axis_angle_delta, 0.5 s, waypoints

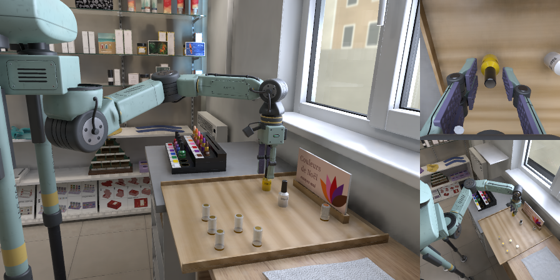R 758 40 73, 0 0 -100, 0 -100 0, 35. Base. Camera 390 -801 402, 21 95 -25, 98 -21 2

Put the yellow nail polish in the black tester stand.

position: 0.0 0.0 -0.2; rotation: -0.31 -0.92 -0.23 0.1; gripper: 0.9
